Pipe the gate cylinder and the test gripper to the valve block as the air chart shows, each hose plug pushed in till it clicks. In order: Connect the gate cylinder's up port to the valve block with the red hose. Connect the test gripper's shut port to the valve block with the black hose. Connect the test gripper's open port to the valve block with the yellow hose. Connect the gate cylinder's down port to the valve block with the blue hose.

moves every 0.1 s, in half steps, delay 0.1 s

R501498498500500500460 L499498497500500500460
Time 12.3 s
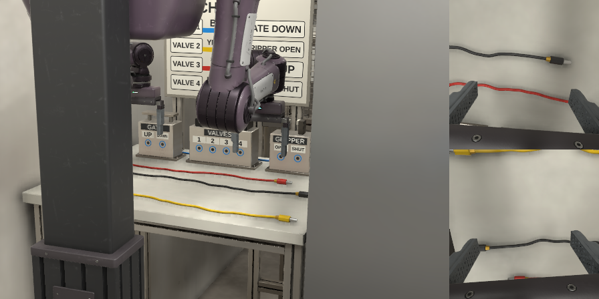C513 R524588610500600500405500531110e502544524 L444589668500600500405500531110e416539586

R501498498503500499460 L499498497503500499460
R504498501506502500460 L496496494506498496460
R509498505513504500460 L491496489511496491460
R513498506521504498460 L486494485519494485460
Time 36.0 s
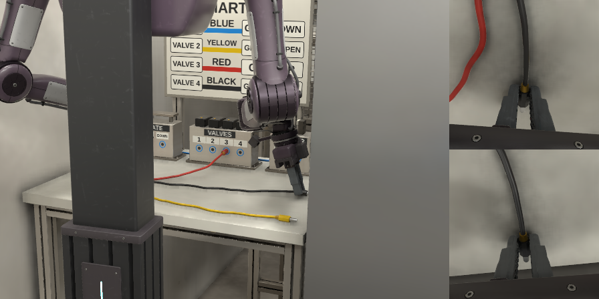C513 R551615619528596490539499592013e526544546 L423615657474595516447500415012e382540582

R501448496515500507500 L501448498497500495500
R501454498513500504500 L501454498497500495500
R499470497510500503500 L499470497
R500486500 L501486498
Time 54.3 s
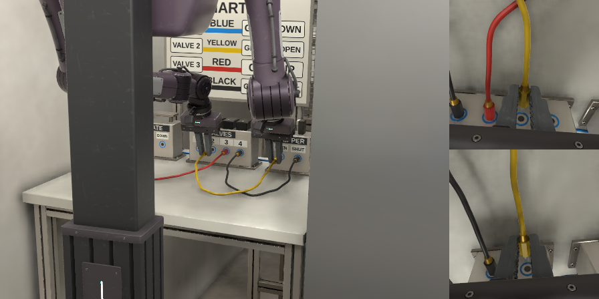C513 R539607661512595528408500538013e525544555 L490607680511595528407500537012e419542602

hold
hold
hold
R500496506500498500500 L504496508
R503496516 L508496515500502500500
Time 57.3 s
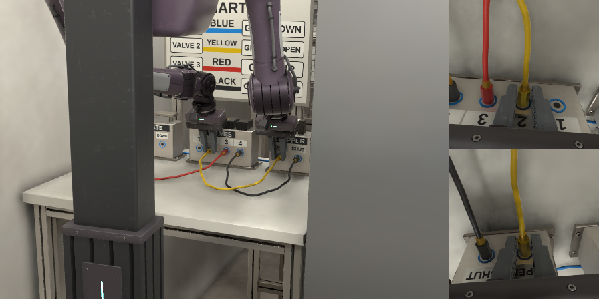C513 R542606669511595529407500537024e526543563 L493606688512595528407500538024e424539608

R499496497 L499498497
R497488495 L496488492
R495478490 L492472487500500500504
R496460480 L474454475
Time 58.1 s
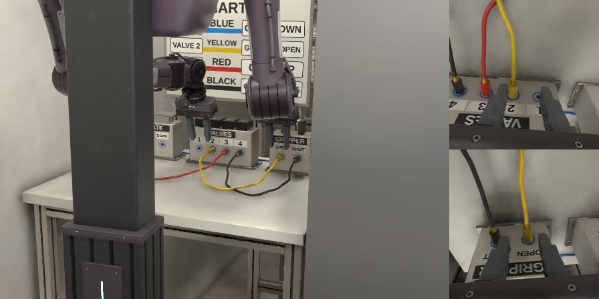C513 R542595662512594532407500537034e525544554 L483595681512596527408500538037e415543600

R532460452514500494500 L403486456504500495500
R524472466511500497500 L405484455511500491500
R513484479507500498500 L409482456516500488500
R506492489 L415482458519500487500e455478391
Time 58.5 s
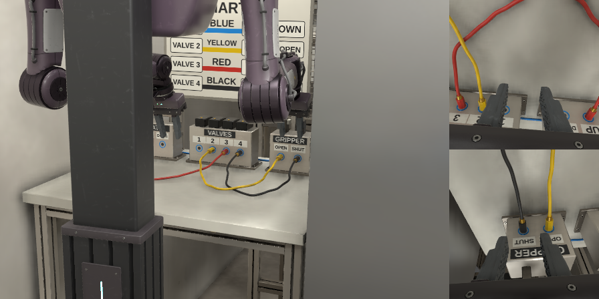C513 R549586652515590542407498536038e520544541 L463592671516594530408503538037e402544580

L424482461519500487500e470472396
L444486472515500492500e490474419
L464492482510500495500e501482450
L484496491
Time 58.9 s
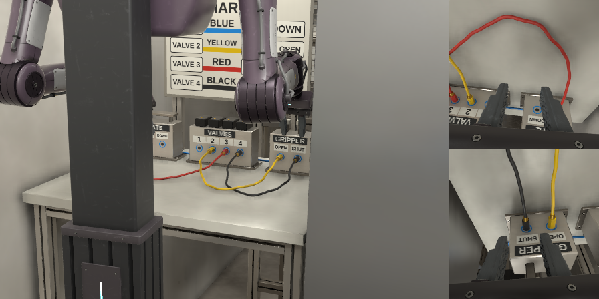C513 R550585651515589543407499537038e520544540 L446588663524588542408506539037e396539558

hold
hold
hold
L499500497
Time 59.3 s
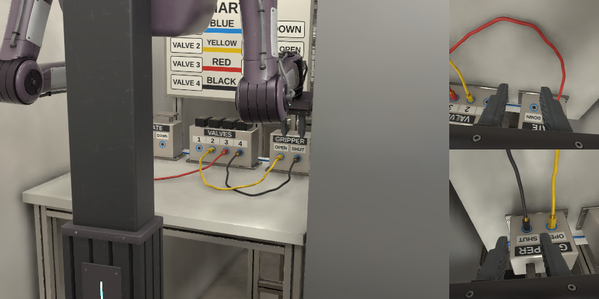C513 R550585651515589542407499537038e520544540 L445588662525587544408506539037e396538555

hold
hold
L501500496
hold
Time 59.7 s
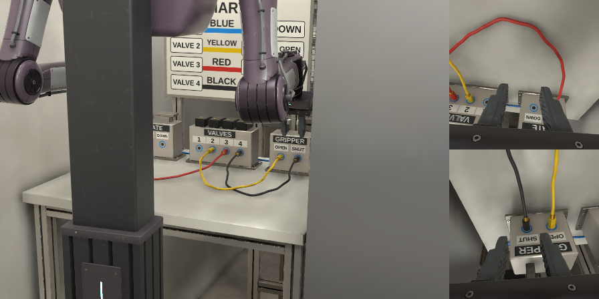C513 R550585651515589542407499537038e520544540 L444588662525587544408506539037e396538555

hold
hold
R500498494 B501500501
R504498487 B503501503
R509500478500502500500 B505502507
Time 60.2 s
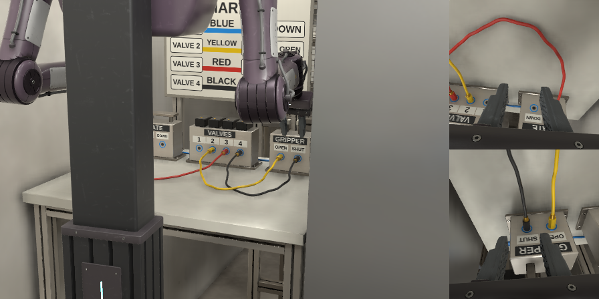C513 R550585651515589542407499536038e520544540 L444588662524587544408506539037e396538555

R512500470500506500500 B508502510
R514498463500506500500 B510503513
R519498454500506500500 B512503515
R522498450500506500500 B513504517
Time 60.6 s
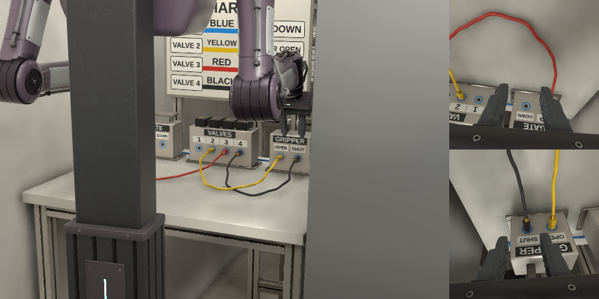C513 R550585650515589542407498537038e517543541 L441588666523587544407506536037e396538557

R521500446500508500500 B514504518
R521500446500508500500 B514504518
R520498450500506500500 B513504517
R518498455500506500500 B512503515
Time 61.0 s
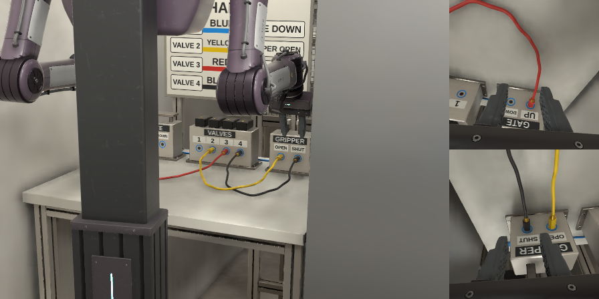C513 R550585651515589542407498537038e511540543 L434588671521587546405506531037e395538559

R517498461500506500500 B510503513
R514500469 B508502510
R507500477500502500500 B505502507
R504498487 B503501503
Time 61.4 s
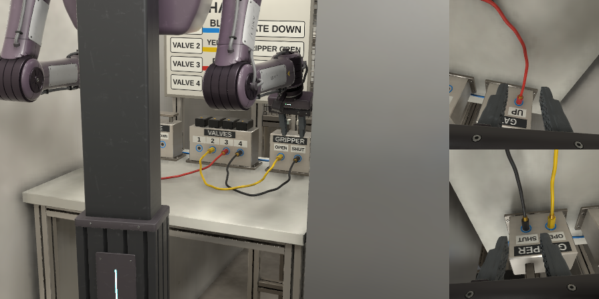C513 R550585651515589542407498536038e505538546 L430588674519587546404506527037e395538562

hold
hold
hold
hold
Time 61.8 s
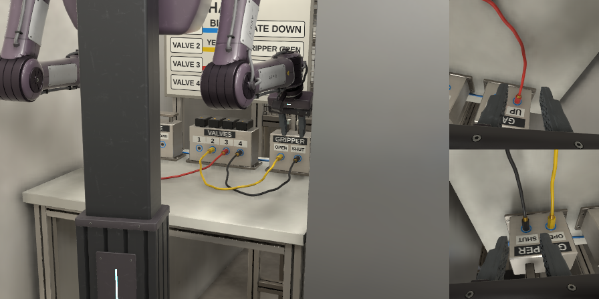C513 R550585651515589542407498536038e504538546 L430588674519587546404506527037e395538562

hold
R504498501499504502500
R510494503497512501500
R519492506495522503500
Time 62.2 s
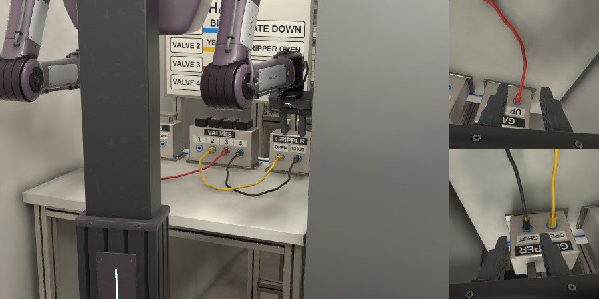C513 R550585651515590542408497539038e504538547 L430588675519587546404506527037e395538562

R528490511494528506500
R533488515494532506500
R533486515492536506500
R534486513491536508500
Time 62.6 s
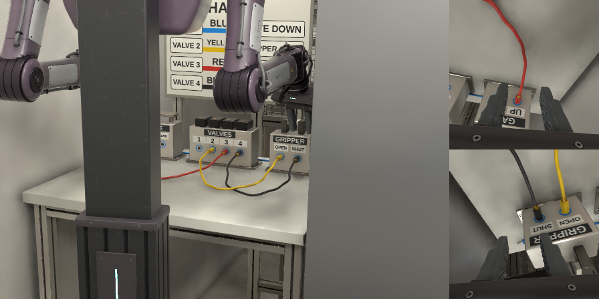C513 R557583654520592533419497558038e510541552 L430588675519587546404506527037e395538562

R534488513491536508500
R533488515491536508500
R532490519491536508500
R532496525493534510500
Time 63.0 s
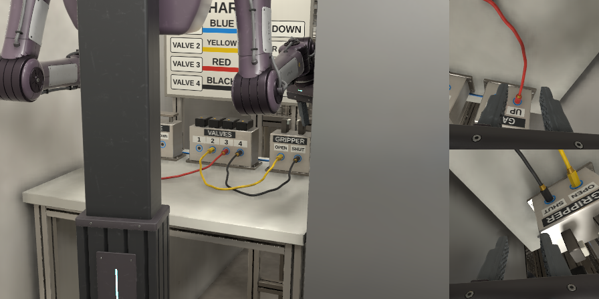C513 R564580658522595521438497579038e519543562 L430588675519587546404506527037e395538562

R536504531492534512500
R537516541493532515500
R538526552494530519500
R536532560495528522500
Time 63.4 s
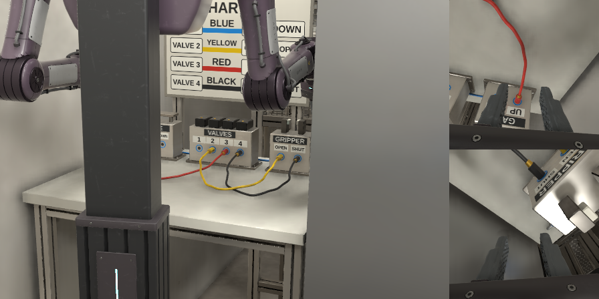C513 R572583667515598510460497592038e525544578 L430588675519587546404506527037e395538562

R533536561495526522500
R523540553496524520500
R511542545496520518500
R500544538497518516500
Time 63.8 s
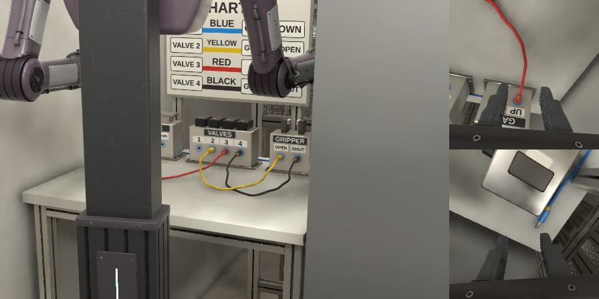C513 R579592680500600504480496598038e529539599 L430588675519587546404506527037e395538562

R494542532496516513500
R490534524497512510500
R492524518498508508500
R495512509
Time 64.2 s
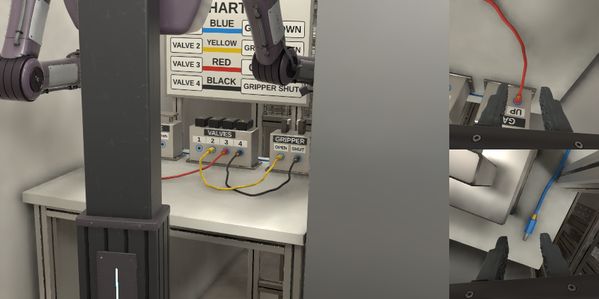C513 R578601687490600501491498600038e532533611 L430588675519587546404506527037e395538562

hold
hold
hold
hold
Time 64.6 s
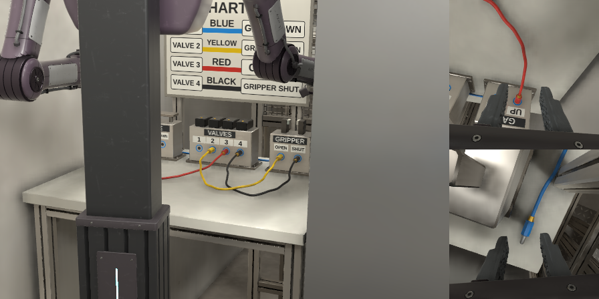C513 R577602687489599501492498600038e532532613 L430588674519587546404506527037e395538562

hold
R500512500502502501500
R499524502
R499536502500502500500
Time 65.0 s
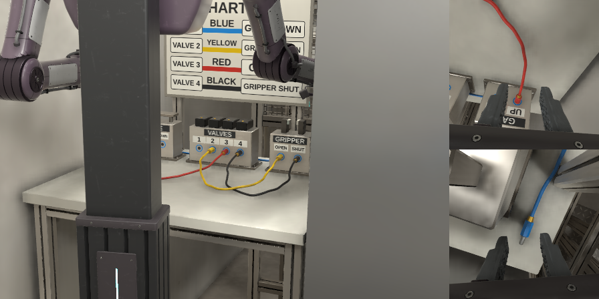C513 R577604688489599502493498600038e533532613 L430588675519587546404506527037e395538562

R503544505501504498500
R501546503
R500538500
R499528497502500501500
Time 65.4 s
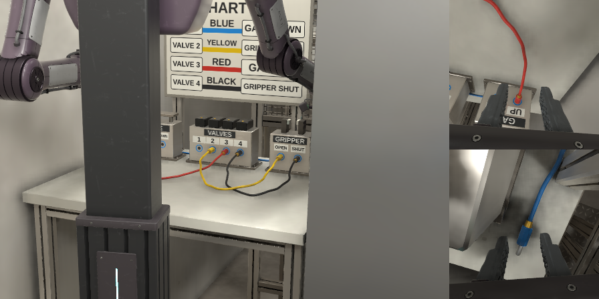C513 R578614689489599502494498600038e535529617 L430588675519587546404506527037e395538562

R499518497
R497508497
hold
hold
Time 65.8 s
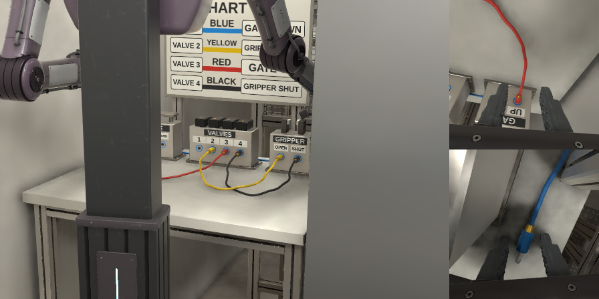C513 R578618689489599502494497600038e537527619 L430588674519587546404506527037e395538562

R499498497501500498462
hold
R499498497500500500500
hold
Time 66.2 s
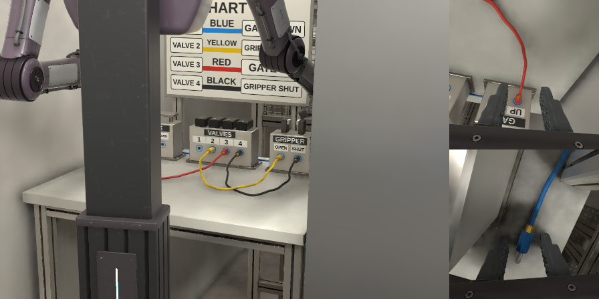C513 R578618689490599502494497600038e536527618 L430588675519587546404506527037e395538562

hold
hold
hold
hold
R497494497
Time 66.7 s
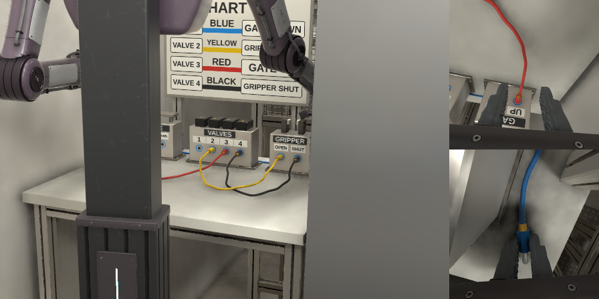C513 R578618689489599502494497600013e537527619 L430588675519587546404506527037e395538562

R497484497
R499472497
R497454495
R496442492
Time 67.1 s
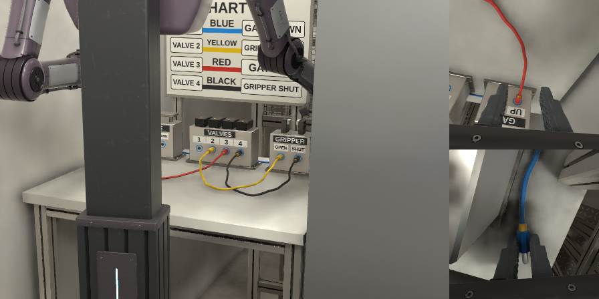C513 R578615689489599503494497600013e535528617 L430588675519587546404506527037e395538562

R495438490501504498500
R497442484500510494500
R495458475501518490500
R498472468502526488500
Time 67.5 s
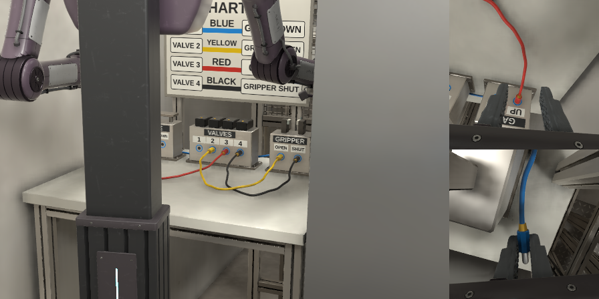C513 R578602687492600503498496600013e531533611 L430588675519587546404506527037e395538562

R497482463500530485500
R494486460499532485500
R493488456498532487500
R494490452499532491500
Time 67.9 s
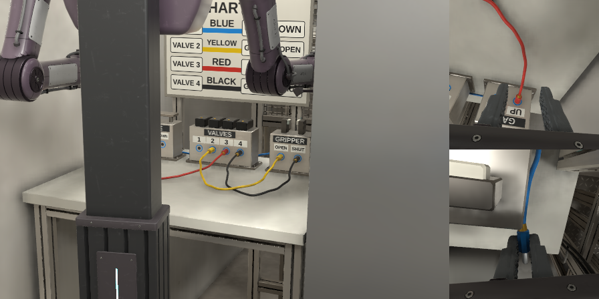C513 R577598680504600505519494598013e528539601 L430588675519587546404506527037e395538562

R490492444497532495500
R480498433494532498500
R475496435496532501500
R473500439497532503500
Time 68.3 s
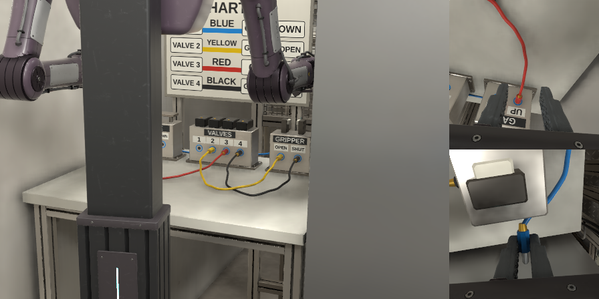C513 R577596670511599503544492590013e527542590 L430588675519587546404506527037e395538562

R473504447497532503500
R472506451499534504500
R472506451499532502500
R471504453499528502500
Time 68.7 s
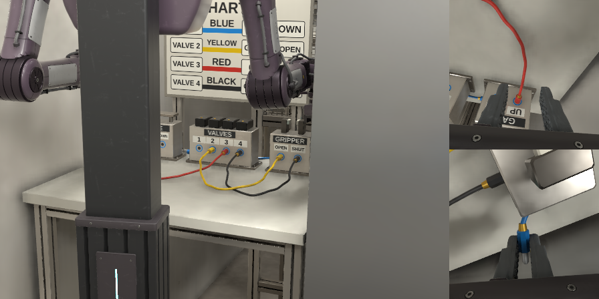C513 R571597658510600500565494575013e526544580 L430588674519587546404506527037e395538562

R476502463501520503500
R485500476501512503500
hold
hold
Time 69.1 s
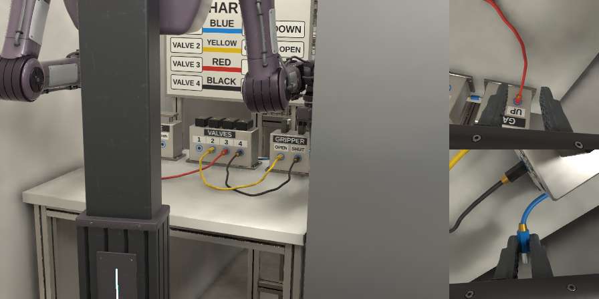C513 R567598650508600499577494563013e524544574 L430588674519587546404506527037e395538562

R498500499
hold
hold
B499500500
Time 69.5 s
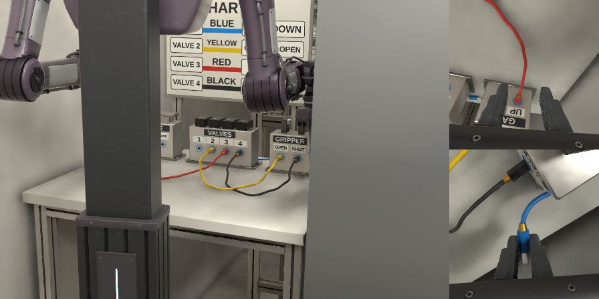C513 R566598650508600498577495563013e525544573 L430588675519587546404506527037e395538562

R498498499 B493504496
R498498499500500500500 B481512490
B468520484
B458525480
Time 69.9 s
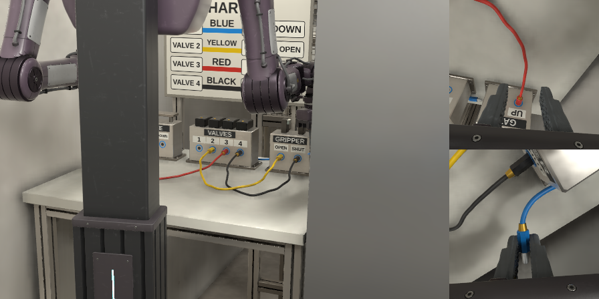C513 R566599646508600498578495562013e522544569 L430588673519587546404506528037e392538559

B453528477
B453528477
B457526479
B466521483
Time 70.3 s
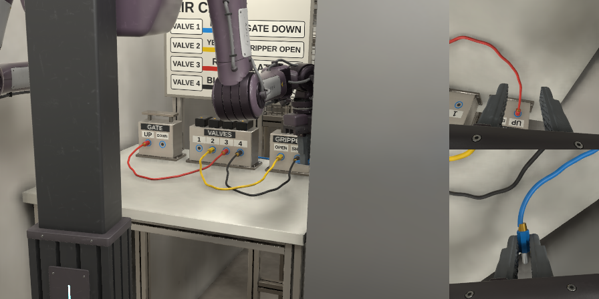C513 R554597619508600498582494557013e507544547 L420587654523586545406506535037e377537546

B478513488
hold
hold
hold
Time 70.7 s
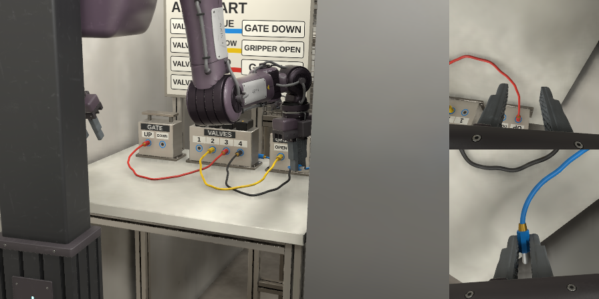C513 R548597606508600498584494554013e499544536 L415588647524586544408506538037e369538540

hold
hold
hold
hold
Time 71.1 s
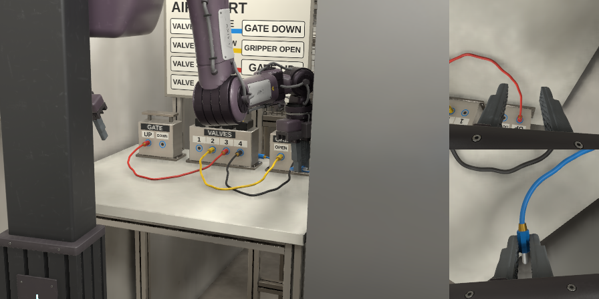C513 R550598608508600497584495554013e499544537 L417588649524587544408506538037e369538540

R498498499
hold
hold
hold
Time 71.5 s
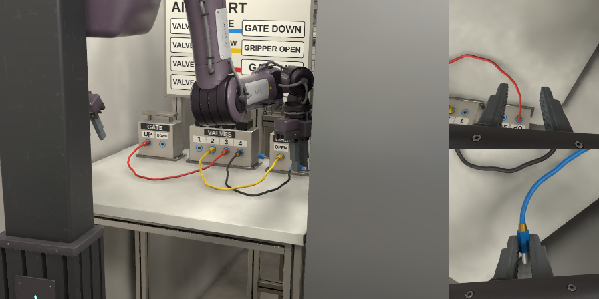C513 R549598608508600497584495554013e499544537 L416588648524587544408506538037e369538540

hold
hold
hold
hold
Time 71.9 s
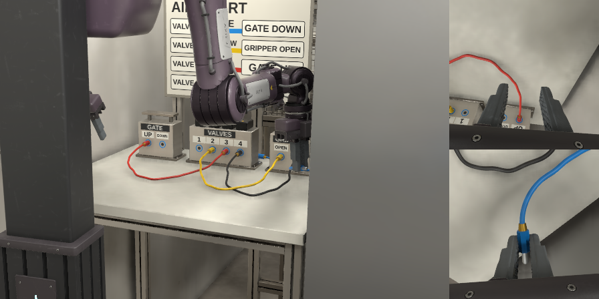C513 R549598607508600497584495554013e499544537 L417588648524587544408506538037e369538540

hold
hold
hold
hold
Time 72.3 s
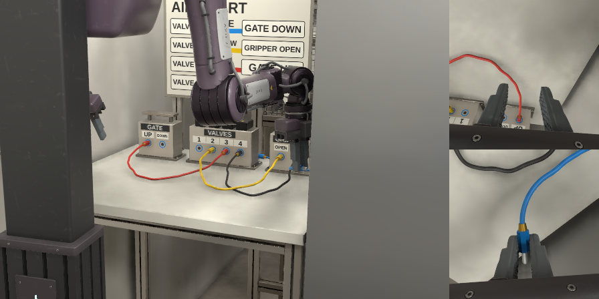C513 R549598608508600497584495554013e499544537 L417588648524587544408506538037e369538540

hold
hold
hold
hold
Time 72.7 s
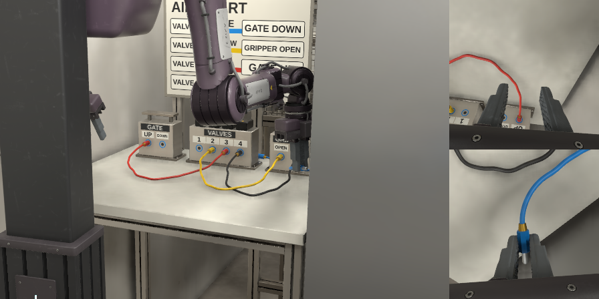C513 R549598608508600497584495554013e499544537 L417588648524587544408506538037e369538540

hold
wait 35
R497496497500492500500
R496494494498482499500
R494492492496468499500
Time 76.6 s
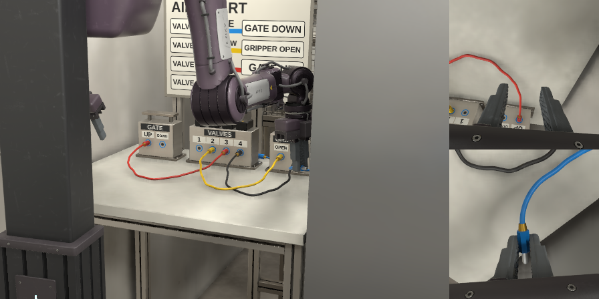C513 R549598607508600497583495556013e499544536 L417588648524587544408506538037e369538540

R493490489496456499500
R492488487496446499500
R492486487496442499500
R492486487494442498500
